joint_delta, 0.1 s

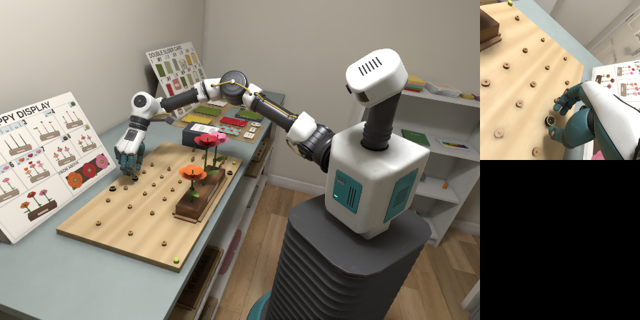R joints -32 121 61 -1 57 90, 553 -507 64, 0 0 -100, 75 66 0, 26, tips 15 27 124, 24 67 125, 6 67 125, -10 40 66, -22 39 59. Torso joints 178. Base. Camera 767 368 618, -52 -70 -49, -84 54 11

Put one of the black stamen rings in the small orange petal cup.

R497501497504503498501t501499501i500500500m500500500r500500499l500500500 B500500500
